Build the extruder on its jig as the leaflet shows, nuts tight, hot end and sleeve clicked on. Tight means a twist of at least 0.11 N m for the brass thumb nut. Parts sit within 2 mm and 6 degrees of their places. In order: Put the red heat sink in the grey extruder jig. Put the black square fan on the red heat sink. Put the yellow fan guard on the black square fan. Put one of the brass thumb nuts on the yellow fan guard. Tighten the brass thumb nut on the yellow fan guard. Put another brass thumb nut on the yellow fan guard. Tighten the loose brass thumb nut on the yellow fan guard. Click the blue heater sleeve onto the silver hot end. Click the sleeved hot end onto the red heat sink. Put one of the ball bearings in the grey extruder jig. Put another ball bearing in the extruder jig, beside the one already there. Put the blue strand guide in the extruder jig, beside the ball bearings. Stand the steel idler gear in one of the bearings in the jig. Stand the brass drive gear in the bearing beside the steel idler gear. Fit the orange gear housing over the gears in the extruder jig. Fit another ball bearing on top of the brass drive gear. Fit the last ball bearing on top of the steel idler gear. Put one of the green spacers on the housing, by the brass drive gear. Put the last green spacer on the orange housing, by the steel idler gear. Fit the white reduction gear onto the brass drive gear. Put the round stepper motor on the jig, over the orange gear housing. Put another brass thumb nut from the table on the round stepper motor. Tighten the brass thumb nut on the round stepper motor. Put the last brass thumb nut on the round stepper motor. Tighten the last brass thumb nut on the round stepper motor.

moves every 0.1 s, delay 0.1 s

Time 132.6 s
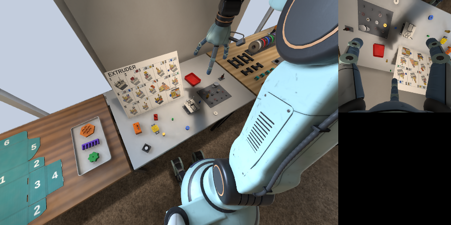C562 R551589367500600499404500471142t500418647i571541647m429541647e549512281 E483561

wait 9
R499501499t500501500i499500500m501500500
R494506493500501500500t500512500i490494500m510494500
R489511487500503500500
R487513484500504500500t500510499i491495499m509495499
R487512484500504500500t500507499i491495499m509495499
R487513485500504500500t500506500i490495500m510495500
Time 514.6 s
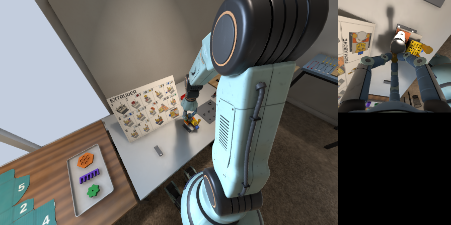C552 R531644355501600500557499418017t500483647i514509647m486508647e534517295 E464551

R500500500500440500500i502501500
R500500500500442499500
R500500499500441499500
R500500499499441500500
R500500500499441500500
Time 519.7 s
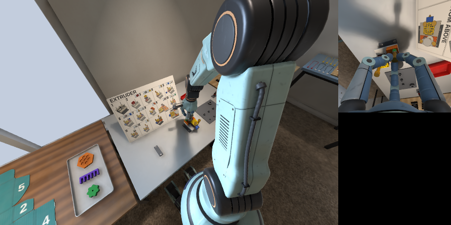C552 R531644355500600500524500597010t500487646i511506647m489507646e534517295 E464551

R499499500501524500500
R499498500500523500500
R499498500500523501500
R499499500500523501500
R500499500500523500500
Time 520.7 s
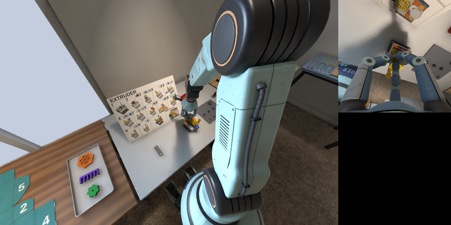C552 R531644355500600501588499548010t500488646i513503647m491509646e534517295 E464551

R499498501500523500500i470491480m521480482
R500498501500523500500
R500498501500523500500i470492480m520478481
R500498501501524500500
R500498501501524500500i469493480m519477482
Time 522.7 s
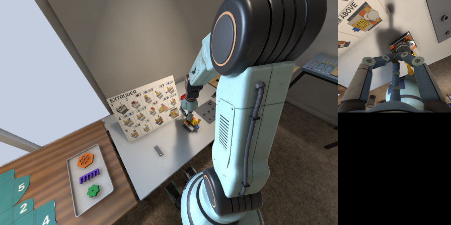C552 R531644355501600500589500454009t500488646i511503646m490510646e534517296 E464551

Rt501520488
Rt501520488i470502482
R500500499500498500500t501512494i480499490m513481489
R500500499500491500500t500502499i497500499m502496499
R500500499500488500500t500498500i501501500m499501500
R500500499500492500500t500497500i503502500m497502500
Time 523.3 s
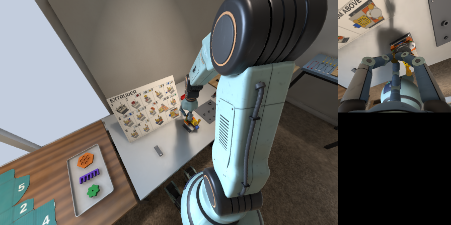C552 R531644355500600500593500464012t500486647i512504647m489511647e534517296 E464551

Rt500495500i505504500m495502500
Rt500494500i505506500m494500500
Rt500496500m496499500
Ri501503500m498498500
hold
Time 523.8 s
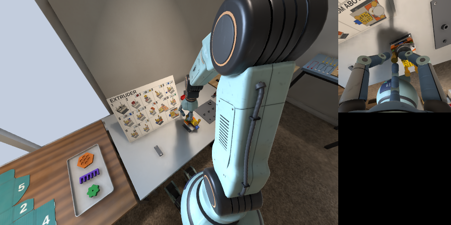C552 R531644355500600500594500466024t500480646i518510647m483511647e534517296 E464551

R500498500
R500493500
R500487500
R500483500
R495484499499494500500t500498500i502501500m497501500
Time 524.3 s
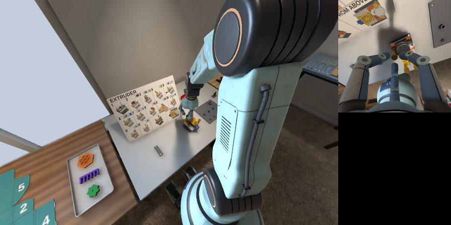C552 R531639355500600501594500466024t500480646i517510647m483510647e534516292 E464551

R484488498497479499500
R474493495496465498500t500498500m498501500
R468494493494457499500
R465495490493454499500
R464497489492453499500
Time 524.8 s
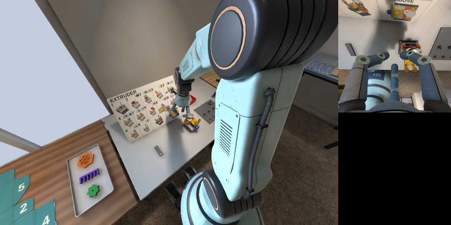C552 R517634352505600493596497529029t500478646i519511647m481511647e531516291 E464551

R464497488492452500500
R464497488492453501500
R464498487491452501500
R464499486491453501500
R463498486491453502500
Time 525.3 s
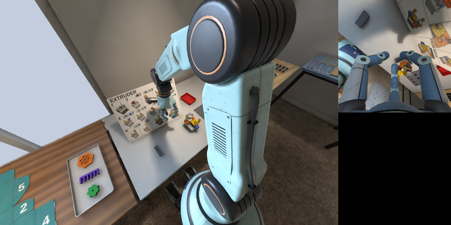C552 R498633345514598486536508593029t500478646i519511647m481511647e523518293 E464551

R463498485491453502500
R462498484490452502500
R462498484490453501500
R461498484491452501500
R461499484491452502500
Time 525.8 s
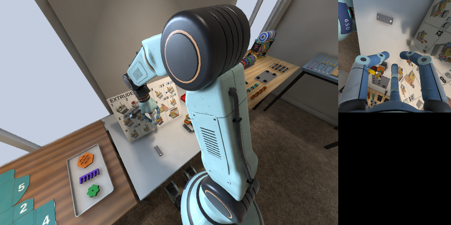C552 R480632337524596486459523588029t500478646i519511647m481511647e515521294 E464551

R460498483490451501500
R461498483491453500500
R460499484492453500500
R458499483492452499500
R457500483492452498500
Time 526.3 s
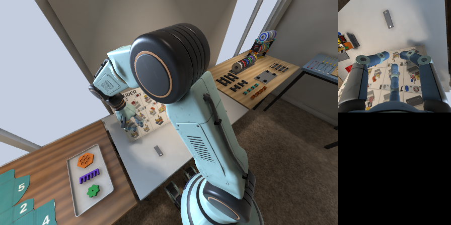C552 R456631327533594497406533508029t500478646i519511647m481511647e500527291 E464551

R455501484493452497500
R453502486494452497500
R450504489496452496500
R448507494499452494500
R448511501502452491500
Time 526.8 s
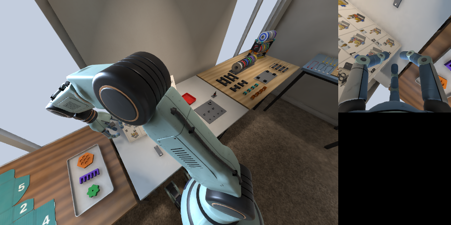C552 R430632322534592520440537429029t500478646i519511647m481511647e484538286 E464551

R451516512505453488500
R457521527508456484500
R465524539511459480500
R473526549513463477500
R480527556514469476500
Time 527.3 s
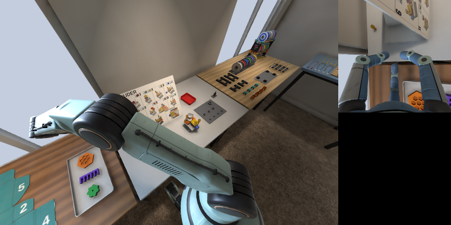C552 R408643338532575558522554419029t500478646i519511647m481511647e466561284 E464551

R488527560515477478500
R497526561517489485500
R507523559520505500500
R515519553522518515500
R521515542521526526500
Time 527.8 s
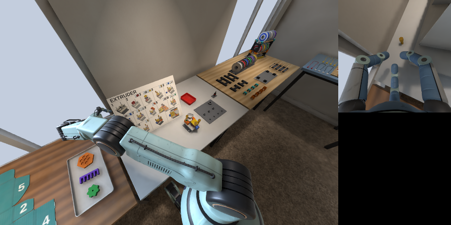C552 R408655369538548579535571439029t500477646i519511647m481511647e460591292 E464551

R522511530520529531500
R521509521519529531500
R516507514515523526500
R509504507508513514500
hold
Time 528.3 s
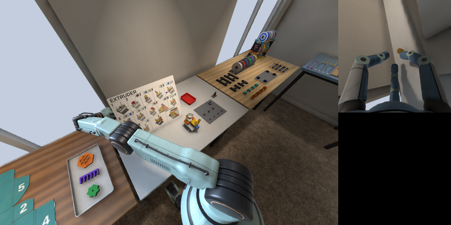C552 R417659379549547573474588461029t500477646i519511647m481511647e462605298 E464551

hold
R500499500500500500500
R500500500
R502501501t500497500i502502500m498501500
R507505504
R510507507t500498500i502501500m498501500
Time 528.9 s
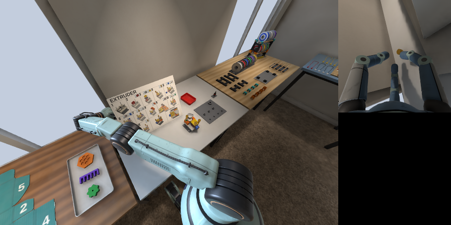C552 R418660379550547573474588461030t500477646i520511647m480511647e462605298 E464551

R511508509500499500500
R510507510
R508507510500500501500
R506506508
hold
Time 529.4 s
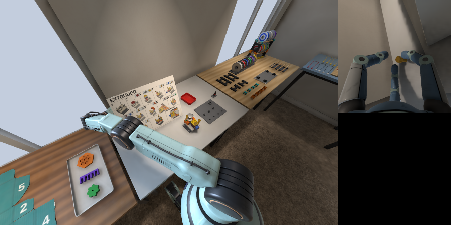C552 R423664384549547573473588461034t500475646i521512647m479512647e464600302 E464551

hold
hold
R500501499t500503500i497498500m503498500
R499502499t500511500i490495500m510494500
R499503499500500499500t500502499i496498498m504498498
R499503499t500506498i492495496m509495496
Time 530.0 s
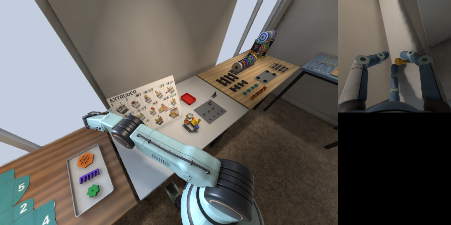C552 R423664384549547573473588461027t500479647i519511647m481511647e464600302 E464551

Rt500501500i499499500m501499500
Rt500505499i495498499m505497499
Rt500506498i491496497m508496497
Rt500507497i489495495m511495495
hold
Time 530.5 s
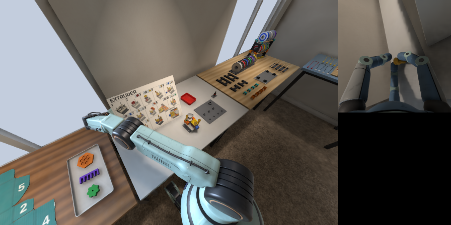C552 R423665384550547573474588461015t500485645i514507646m486507646e464602302 E464551

hold
hold
R499496498
R498492496499498498500
R493491489493489486500
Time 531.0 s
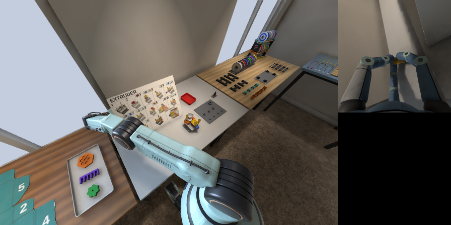C552 R423664384549547573474589461010t500490643i514505645m486505645e463600301 E464551

R489492482488480472500
R486491475486476465500
R486491470486476465500
R489494464491482475500
R494497459496490486500
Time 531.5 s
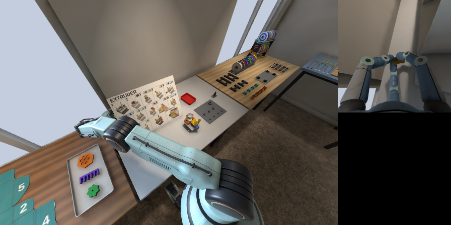C552 R417659372543539581536575444010t500490643i514505645m486505645e460590293 E464551

R499498456501499501500
R504499457505506514500
R508499458507509521500
R509499457507511524500
R511499457506510523500
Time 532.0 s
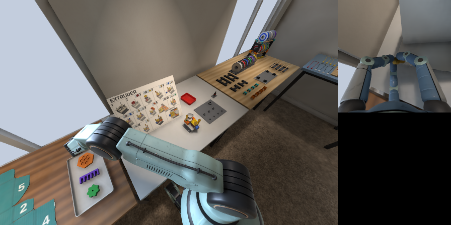C552 R418658348539540583523583449010t500490643i514505645m486504645e459577283 E464551

R512499458505508520500
R514499458503505516500
R516499459502503512500
R522500463501501509500
R528501467500499506500
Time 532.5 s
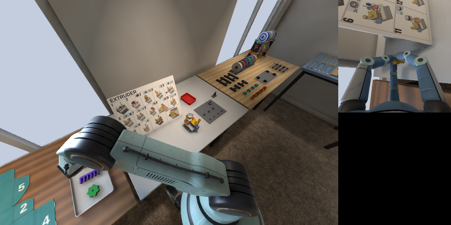C552 R425658326533545583492589455010t500490643i514505645m486504645e462563273 E464551

R534501474499499504500
R538502479499499503500
R540503483499498503500
R541505486498498503500
R541506487497498503500
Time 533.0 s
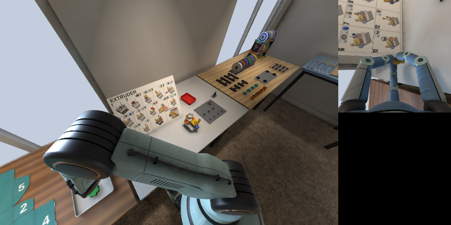C552 R445659313526548584487588454010t500490643i514505645m486504645e468550268 E464551

R538507488497498503500
R531507490497498502500
R524507492496499502500
R513504495
R505501498499500500500
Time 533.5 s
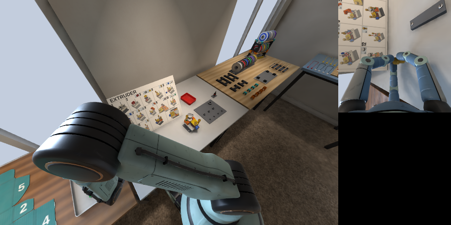C552 R461662308520553582485584449010t500490643i514505645m486504645e472545267 E464551

hold
hold
hold
R499502501
R499504500
R500504500
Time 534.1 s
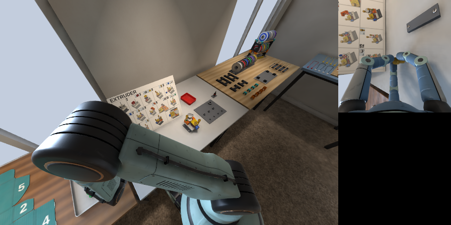C552 R462663308520554582485584448010t500490643i514505645m486504645e471546267 E464551

R500503500
R500503500
R500503500
R500502500
R500502500
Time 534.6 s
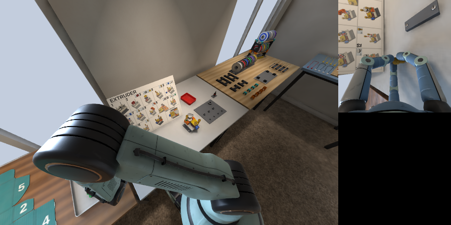C552 R462665308520554582485584448010t500490643i514505645m486504645e471547267 E464551

hold
R500502500
R500500500
hold
hold
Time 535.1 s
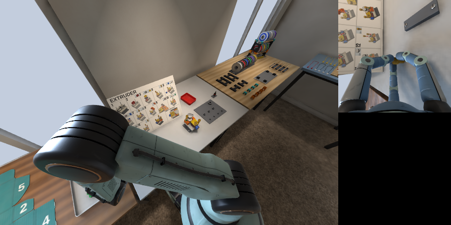C552 R462665308520554582485584448010t500490643i514504645m486504645e470547267 E464551

hold
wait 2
Ri494499498m507499497
Ri499500500m502500500
Rt500498500i501501500m499501500
Rt500496500i502502500m497502500
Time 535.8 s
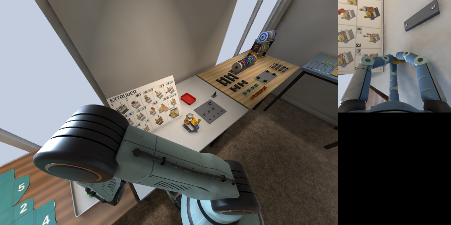C552 R462665308520554582485584448012t500489643i515504646m485504646e470547267 E464551

hold
Rt500498500
Rt500495501i504503500m496503500
Rt500493503i504504501m496505501
R500499500t500493503i504505501m497505501
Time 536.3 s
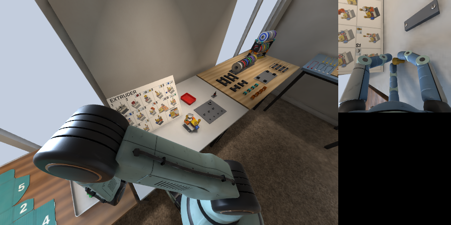C552 R462665308520554582485584448023t500482644i519508646m481508646e470547267 E464551

Rt500495502m498504501
R500498500t500497501
R500494500
R500489500t500498500i500501500
R500485500t500499500m500501500
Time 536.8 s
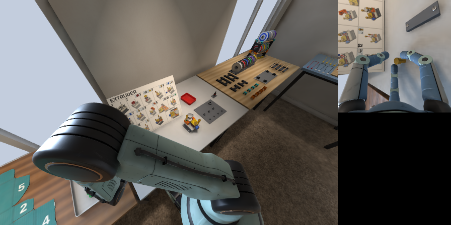C552 R462663308520554582485584448031t500477646i521511646m479511646e472545267 E464551

R500485500499502501500t500501500i498500500m502500500
R500491501494508505500t500505499i494497498m506497498
R501497502489517510500t500499500i499500500m501500500
R501499503485525516500t500503499i496498498m504497498
R501499503482530520500t500499501i502501501m498501501
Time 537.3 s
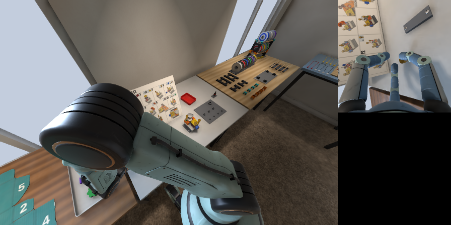C552 R462659308528568567461572443026t500478646i517510646m483510646e480537272 E464551

R501499502480534522500
R500498502481536523500
R500498502482537523500
R500498502484538523500
R501498502486538522500
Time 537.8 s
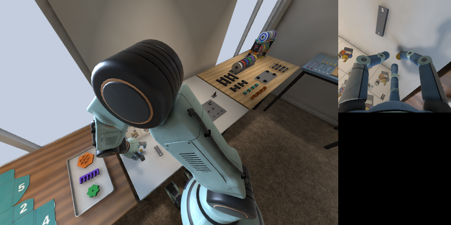C552 R462659307522596520407527473028t500478647i519511646m481511646e496527283 E464551

R501498502488537519500
R500499502491532516500
R500500502494524513500
R500500501497513507500
R500500500
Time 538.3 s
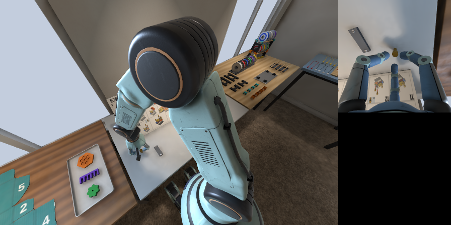C552 R461659308500600501402500521028t500478647i519511646m481511646e505523287 E464551

hold
hold
hold
R500507499500494500500
R500513499499489500500
R500514499499491499500
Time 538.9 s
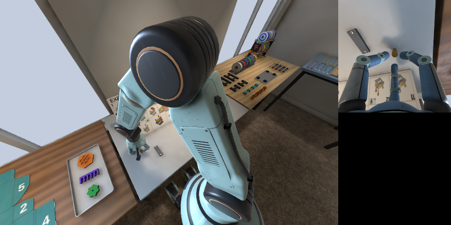C552 R461661307500600500401500516028t500478647i519511646m481511646e503524289 E464551

R500512500
hold
R500502500
hold
Rt500505500i496498500m504498500
